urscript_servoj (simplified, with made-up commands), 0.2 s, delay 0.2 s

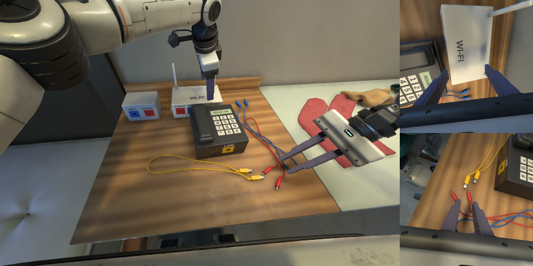R joints 56 94 -60 123 -59 71 -79, 318 -277 53, -2 55 -83, 98 19 10, 29. L joints 108 -10 -110 42 110 -72 -33, 631 -69 125, 30 -10 -95, 95 14 29, 92. Torso joints 256. Base. Head -4 50. Camera 147 -5 421, 64 -5 -77, -7 -100 0
right: servoj([0.9747, 1.6359, -1.0396, 2.1466, -1.0309, 1.2444, -1.3821])
right: rq_move(197)
left: servoj([1.8867, -0.1712, -1.9244, 0.7333, 1.9124, -1.2636, -0.5784])
left: rq_move(72)
set_torso([0.256])
set_base([0.000, 0.000, 0.0000])
set_head([-0.0706, 0.8712])

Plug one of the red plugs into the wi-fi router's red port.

right: servoj([1.2680, 1.4898, -1.2970, 2.1397, -1.0898, 1.3208, -1.3430])
left: servoj([1.8862, -0.1711, -1.9265, 0.7341, 1.9138, -1.2615, -0.5783])
set_torso([0.257])
set_base([0.000, 0.000, 0.0001])
